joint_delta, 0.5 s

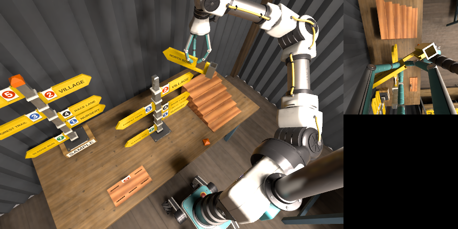R joints 123 43 -92 98 116 -106 -89, 553 -212 553, -1 0 -100, -84 54 1, 13, tips 0 -9 199, 15 9 199, -11 7 199. Torso joints 354. Base. Camera 102 274 1104, 41 -34 -84, -60 -80 3

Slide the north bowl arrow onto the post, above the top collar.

R550310488358556500204487t500518493i478487491m522484489 B500500500
